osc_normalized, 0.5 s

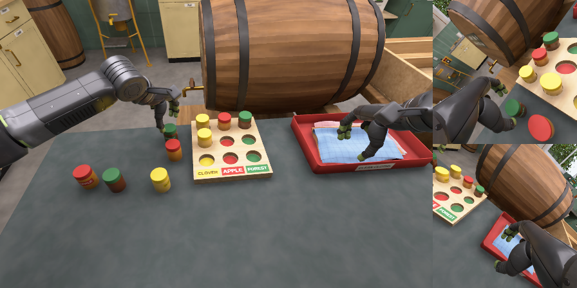R 435 -341 152, 0 0 -100, 100 9 0, 52, tips 14 13 124, 24 79 125, 7 80 125, -10 41 66, -22 40 59. L 616 114 89, 0 0 -100, -94 34 0, 58, tips 15 -10 124, 24 -84 125, 7 -84 125, -10 -40 66, -21 -39 59. Base. Head -3 42. Camera 118 -6 512, 68 -4 -73, -5 -100 0

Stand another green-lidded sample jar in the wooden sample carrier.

[0.000, 0.000, 0.000, 0.000, 0.000, 0.000, -0.09, 0.000, 0.000, 0.000, 0.000, 0.000, 0.000, 0.000, 0.000, 0.000, 0.000, 0.000, 0.000, 0.000, 0.000, 0.000, -0.003, 0.002, -0.148, 0.000, 0.000, 0.000, -0.23, 0.000, 0.000, 0.000, 0.000, 0.000, 0.000, 0.000, 0.000, 0.000, 0.000, 0.000, 0.000, 0.000, 0.000, 0.000, 0.000, 0.000, 0.000, 0.000, 0.000]
